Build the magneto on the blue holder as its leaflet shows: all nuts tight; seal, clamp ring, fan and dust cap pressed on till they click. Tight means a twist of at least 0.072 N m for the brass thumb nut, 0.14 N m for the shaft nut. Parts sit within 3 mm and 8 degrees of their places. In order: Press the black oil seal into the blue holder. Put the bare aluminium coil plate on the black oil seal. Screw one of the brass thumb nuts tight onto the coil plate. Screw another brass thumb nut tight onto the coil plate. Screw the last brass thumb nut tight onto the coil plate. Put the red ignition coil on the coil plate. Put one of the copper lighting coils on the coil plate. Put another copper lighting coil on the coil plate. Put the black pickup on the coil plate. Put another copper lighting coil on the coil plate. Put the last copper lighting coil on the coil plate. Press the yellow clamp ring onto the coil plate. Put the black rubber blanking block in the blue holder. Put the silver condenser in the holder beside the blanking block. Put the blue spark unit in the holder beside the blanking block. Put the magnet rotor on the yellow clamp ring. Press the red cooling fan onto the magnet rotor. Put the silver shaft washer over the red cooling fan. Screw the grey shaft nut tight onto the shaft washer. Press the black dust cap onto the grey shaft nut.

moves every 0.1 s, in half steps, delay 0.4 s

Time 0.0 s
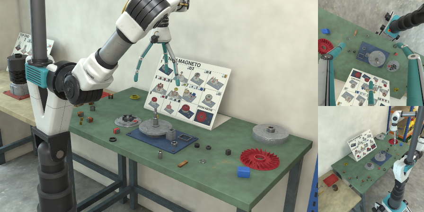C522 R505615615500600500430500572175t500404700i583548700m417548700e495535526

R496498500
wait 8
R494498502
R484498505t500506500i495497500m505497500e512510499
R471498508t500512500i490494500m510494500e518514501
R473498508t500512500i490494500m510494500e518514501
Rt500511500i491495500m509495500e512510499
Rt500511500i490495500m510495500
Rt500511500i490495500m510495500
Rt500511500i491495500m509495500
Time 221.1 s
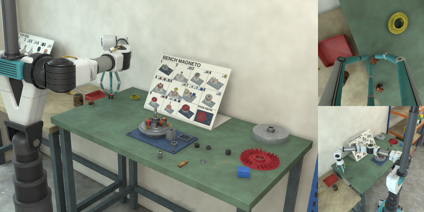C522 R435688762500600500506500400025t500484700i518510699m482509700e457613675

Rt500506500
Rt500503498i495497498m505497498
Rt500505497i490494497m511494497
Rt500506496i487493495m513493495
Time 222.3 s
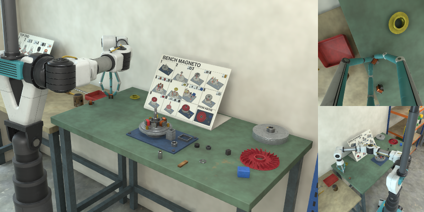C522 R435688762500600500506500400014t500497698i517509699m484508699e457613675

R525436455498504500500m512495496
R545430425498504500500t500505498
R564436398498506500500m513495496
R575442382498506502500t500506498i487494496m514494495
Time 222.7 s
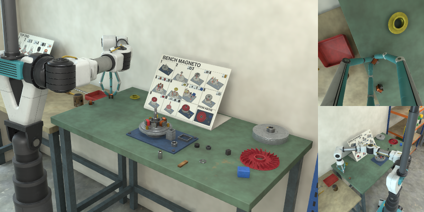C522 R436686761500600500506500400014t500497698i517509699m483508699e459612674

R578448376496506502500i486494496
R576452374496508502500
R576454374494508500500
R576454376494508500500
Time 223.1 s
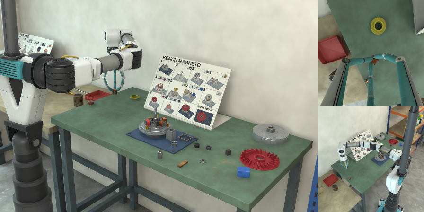C522 R444676749501600500503500400014t500497698i517509699m484508699e471609667

R578454376494508500500
R578456376494508502500
R578460374494510502500
R578462374494510502500
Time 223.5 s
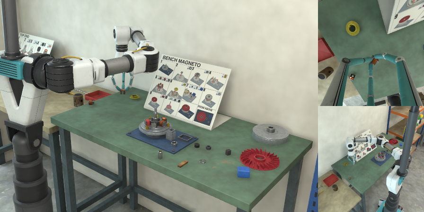C522 R459667725500600499498499400013t500497698i517508699m484508699e492605644

R578464374496510500500
R578464374496508500500
R578466372496508500500
R578466372494506500500e520486373
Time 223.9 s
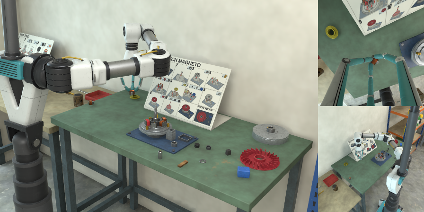C522 R473661704499600496493496400013t500497698i517508699m484508699e503604624

R580470375496506500500
R578476374496506500500
R569498388496506500500
R553528413
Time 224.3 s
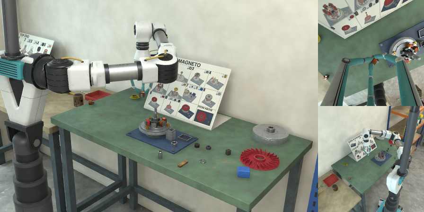C522 R487655682499600495488495401013t500497698i517508699m484508699e508602602

R533560444
R514582473498502500500
R503574490
R498546498
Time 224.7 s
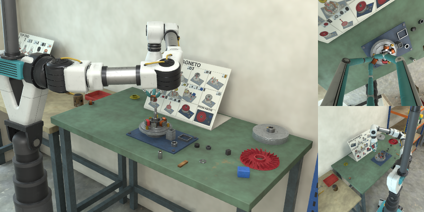C522 R500654663499600494485494401013t500497698i517508699m484508699e509602582

hold
hold
hold
R496502498
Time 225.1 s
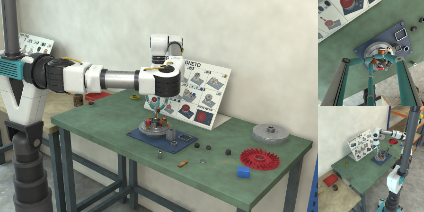C522 R502667659499600493484493402013t500497698i517508699m484508699e508606577

R496506496
R494508496
R496508498t500505498i485494495m515495495
R496508500
R498512500
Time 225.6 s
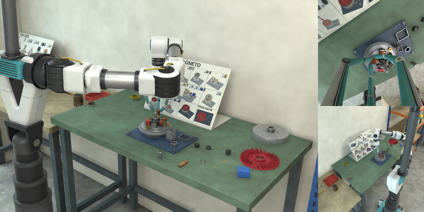C522 R502667659499600493484493402013t500497698i517508699m484508699e508606577

R498520498
R496526498
R496522500
R496514500
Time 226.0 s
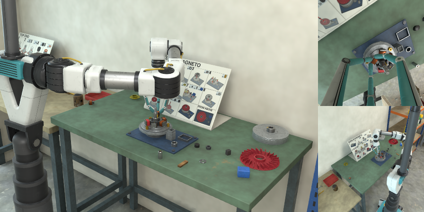C522 R502670659499600493484493402013t500497698i517508699m484508699e508607576

R496506500
hold
hold
R498500500t500502500i492498498m507497498
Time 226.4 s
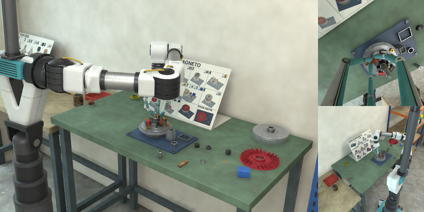C522 R502674659499600493484493402013t500497698i517508699m484508699e508608576

R498498500t500501500i500500501m500500501
R498496502t500499500i501501500m499501500
R498494504t500498500i501501500m499501500
R498492504t500497499i501501499m499501499
R498488504t500497500i502501500m498501500
R498484504t500486501i507505500m493504500
R498474504t500481501i508506500m491506500
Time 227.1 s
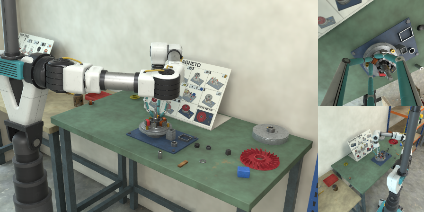C522 R502674659499600493484493402016t500497698i519509699m482509699e508608576

R496446502t500484501i506505500m494504500
R494416504i501501500m499501500
R479404519500502500500t500497500i498499500m502499500
R458414540500504498500t500499500i496498500m504498500e505474550
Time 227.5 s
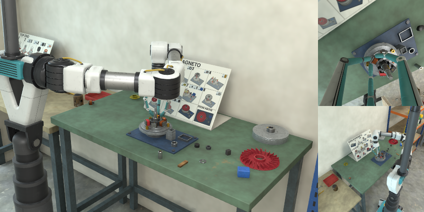C522 R502673660499600493484493402024t500491698i521510699m480511699e508608576

R430446570500506498500e505480578
R406480593500508498500e502486602
R391504608502510500500
R385518611502512500500
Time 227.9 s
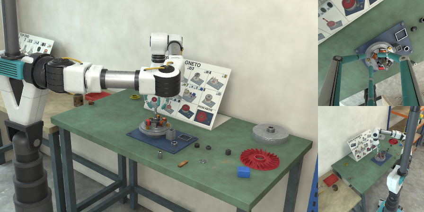C522 R500660662499600493483493402042t500475699i525514699m475514699e509604581

R381524607502512498500
R379528605504514498500
R378530603504514498500
R378530601504514500500
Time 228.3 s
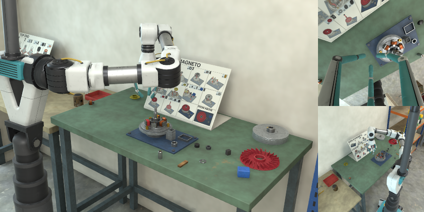C522 R488656675499600494479494402039t500474699i523513699m478512699e509602596

R376532599504514500500e453510617
R374534597506516498500
R372536592506516498500
R370538590506514498500
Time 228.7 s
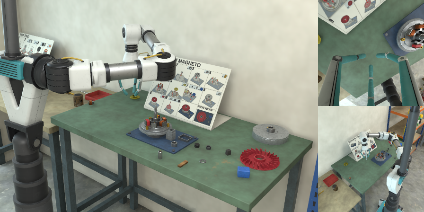C522 R468661693500600495471495404039t500474699i523513699m478512699e505604618

R370540588504514500500
R371540586504512500500
R369542584504512500500
R371546578504510500500
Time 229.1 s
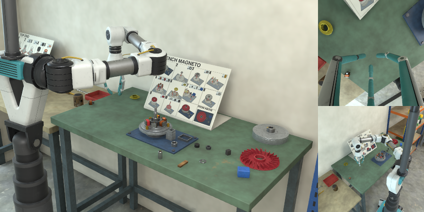C522 R447667710500600496463497407039t500474699i523513699m478512699e495605639

R388550565504510500500
R415552551504510498500
R448538529
R475520513504504500500
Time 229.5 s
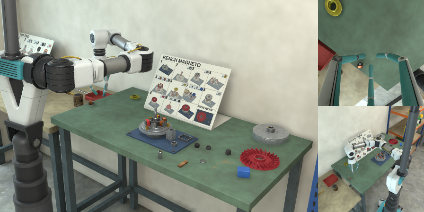C522 R422675727500600498455498411039t500474699i523513699m478512699e476610662

hold
hold
hold
hold
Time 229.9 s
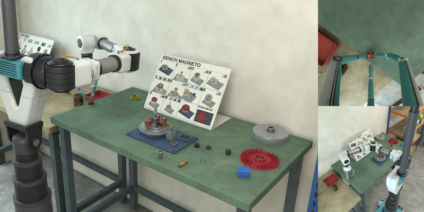C522 R409683736501600499451499413039t500474699i523513699m478512699e467613669

R496502498500498500500
R494506494
R494512494
R494518496500498500500
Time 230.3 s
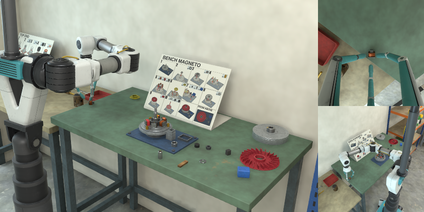C522 R409684736500600500450500413039t500474699i523513699m478512699e467613669

R496520500
R498518500
hold
hold
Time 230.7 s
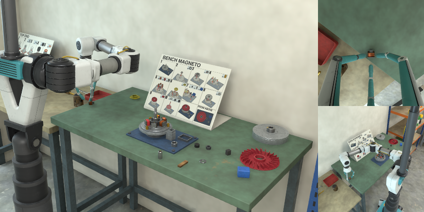C522 R408685735500600500451500413039t500474699i523513699m478512699e467614669

hold
hold
Rt500504500i496498500m504498500
hold
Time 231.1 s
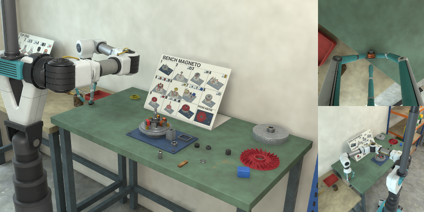C522 R408688735500600500452500412039t500474699i523513699m478512699e467616668

hold
Rt500504500i497498500m503498500
Ri497498501m503498501
Rt500504500i496498500m503498500
Rt500498500i501500500m504498500
Rm505498500
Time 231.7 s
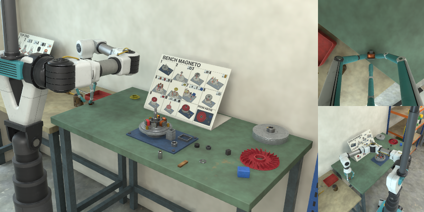C522 R408688735500600500452500412030t500478699i519511699m482510699e467616668

Rt500498500m504498500
Rm504498500
Rm504497500
Rm504498500
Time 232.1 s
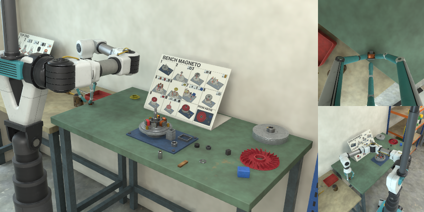C522 R408688735500600500452500412026t500479699i518511700m486508699e467616668

Rm504498500
Rm504498500
Rm504497500
Rm504497500
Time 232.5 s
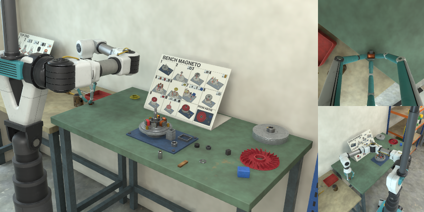C522 R408688735500600500452500412023t500478699i519511700m491505699e467616668

Rt500503499i495497498m503498498
Rt500508498i489494497m508496496
Rt500510497i487493496m510495495
Rt500507498i491495497m507496497
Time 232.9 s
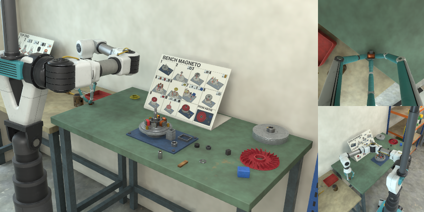C522 R408688735500600500452500412019t500478699i519511700m496502700e467616668

Ri492494497
hold
hold
hold
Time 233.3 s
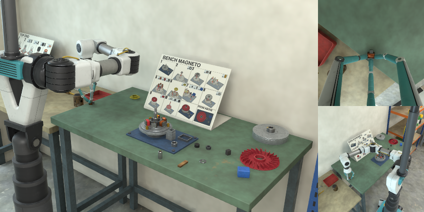C522 R408688735500600500452500412014t500481699i516510699m498501698e467616668

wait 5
Ri492493497
hold
hold
R509470489500504498500
R522442473500508498500t500507498i492492497
R551424447500514498500m507496497
R575428420498518498500i491492497
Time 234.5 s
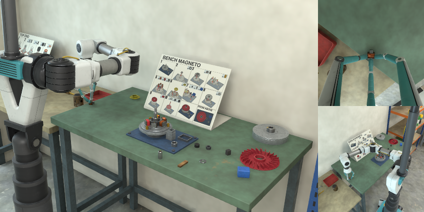C522 R408688735500600500452500412014t500481698i516510699m498501698e467616668

R596436402498522498500t500508498
R603444394496524498500t500509498i489492496m508495497
R605446392496526498500t500510497i487491495m509495496
R603448392496528498500
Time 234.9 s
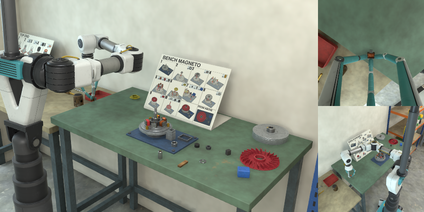C522 R415678728501600500446501416014t500481698i517509699m498501698e476611663

R603450392496528498500
R605450392496530496500
R605454392496530496500e562476373
R605456392496532496500
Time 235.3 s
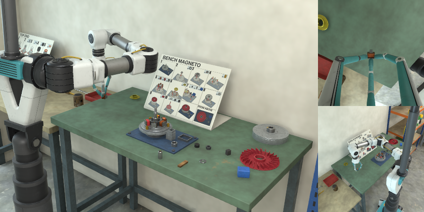C522 R432670712502600500436501423013t500481698i517510699m499501698e488608650

R605458390496530496500
R607460390498530496500
R607462390498528496500
R607464390498526496500
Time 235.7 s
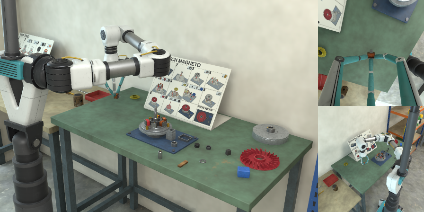C522 R453661691503600498422501438013t500481698i517510699m499501698e503603623

R607468390498524496500
R603478394498522498500
R586508409498518498500
R564540432498514498500
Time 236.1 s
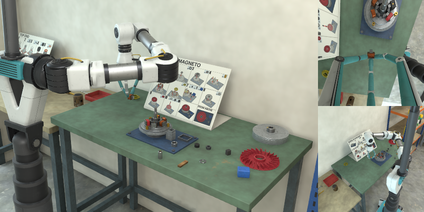C522 R469656675504600497413503450013t500481698i517510699m499501698e508602605

R536570460
R515582483498504498500e494516462
R502564496
hold
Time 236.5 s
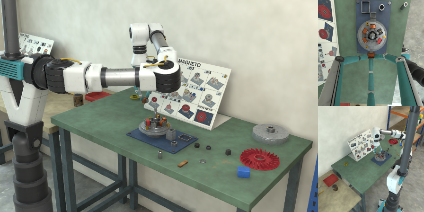C522 R486654658505600496408503462013t500481698i517510699m499501698e509602581

R496508500
hold
hold
hold
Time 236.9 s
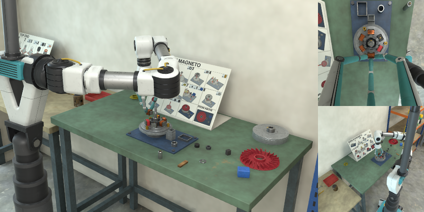C522 R490666654506600495407504464013t500481698i517510699m499501698e508605573

R496502500500498500500
R496506500
R496508500500496500500
R498508500
R498508500
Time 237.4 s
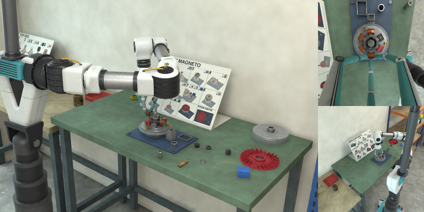C522 R490667654506600495407504464013t500481698i517510699m499501698e508605573

R498510498t500509498i487489495m508495497
R496518500
R496526500
R496524500
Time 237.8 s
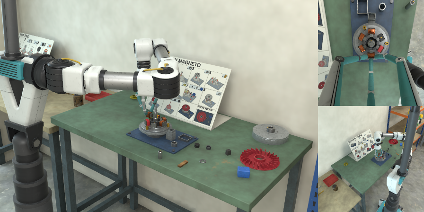C522 R490669654506600495407504462013t500481698i517510699m499501698e508606573

R498516500
R498506500
hold
hold
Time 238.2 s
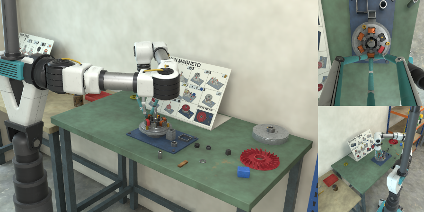C522 R490673654506600495407504462013t500481699i516509699m499500698e508607572

Rt500505499i494495498m504498499
R496498500t500499500i500500501m500500501
R496496502i501500500m499500500
R494494502t500498500i501501500m499501500
R494492502t500498500i502501499m498501499
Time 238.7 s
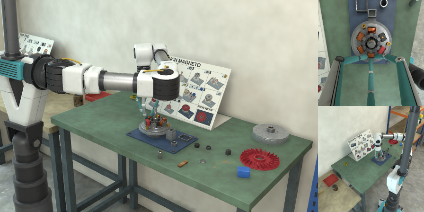C522 R490674654506600495407504462014t500480699i517509699m499500698e508607572

R492488502t500497500m497502500
R492484502t500493500i507504500m489507500
R494474502i505503501m484509501
R496444502t500497501i503502501m484509501
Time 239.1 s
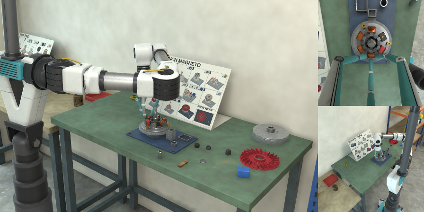C522 R490674655506600495407504462017t500478699i518510699m498501699e508607572

R496414506t500502500i499500500
R488404527t500503500m495503500
R478414559
R464448598500500500500
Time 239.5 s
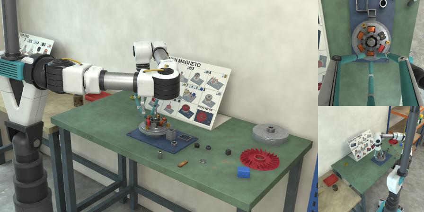C522 R489670655506600496408504462038t500471699i524514700m482510699e508606573

R456478630e502486636
R451502647502500502500e493492644
R453514655e483498647
R457520656504500502500e473500643
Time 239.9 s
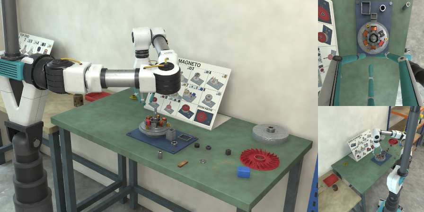C522 R487656661506600496407504462039t500474699i523513699m478513699e509604579

R459524656
R463526656504500502500
R467528656
R471530657506500502500
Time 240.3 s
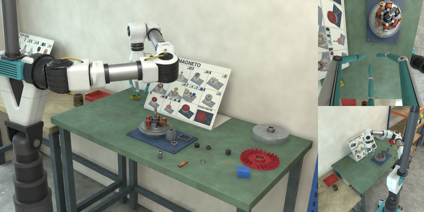C522 R480657686504600496407502462039t500474699i523513699m477513699e508602605

R473534657
R479542655
R483554651506500500500
R489566648
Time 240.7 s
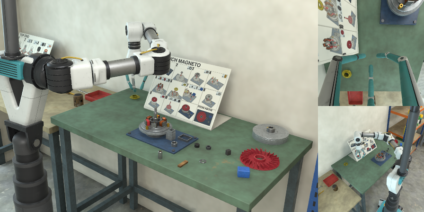C522 R474662713502600496407501462039t500474699i523513699m477513699e500602629

R492574638506500500500
R495578614504500500500
R497574588504500500500
R499552550
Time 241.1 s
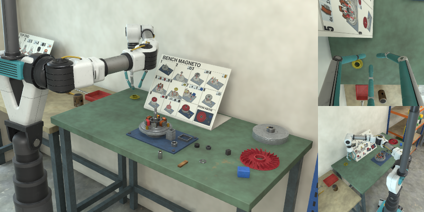C522 R470671743501600498407500462039t500474699i523513699m477513699e482605656

R501528522
hold
hold
hold
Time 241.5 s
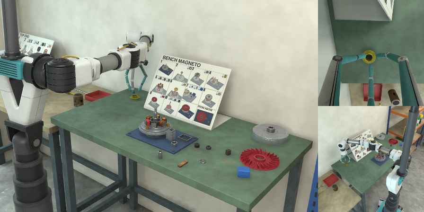C522 R469683759499600498407499463039t500474699i523513699m477513699e467609669

hold
hold
hold
R496496496
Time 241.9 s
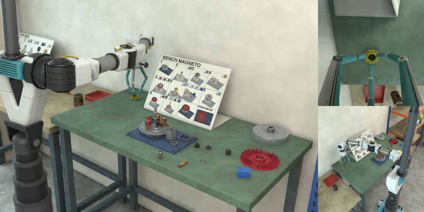C522 R469685761500600500407500462039t500474699i523513699m477513699e464610671

hold
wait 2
R494506496
R492516496
R492524496
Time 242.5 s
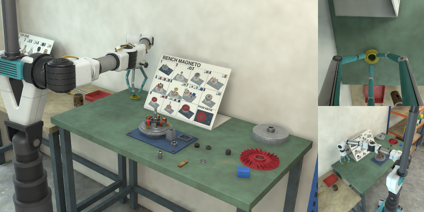C522 R469685760500600500407500462039t500474699i523513699m477513699e464610671

R496522496
R496514498
hold
hold
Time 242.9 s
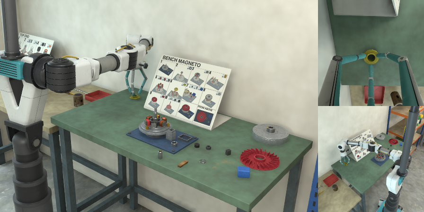C522 R469687760500600500407500462039t500474699i523513699m477513699e465612670

hold
Rt500502500i498499500m502499500
Rt500504500i496498500m504498500
Rt500504500i496498500
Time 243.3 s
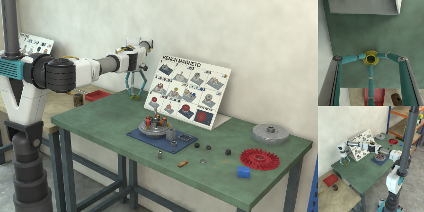C522 R469689760500600500407500462039t500474699i523513699m477513699e465613670

Rt500504500i496498500m504498500
Rt500499500i496497500m501500500
Rt500503499i497498499m504498499
Rt500507498i492495497m509495497
Rt500511497i489494496m512493496
Rt500508498i491495497m510494497
hold
Rt500505499i493496498m508495498
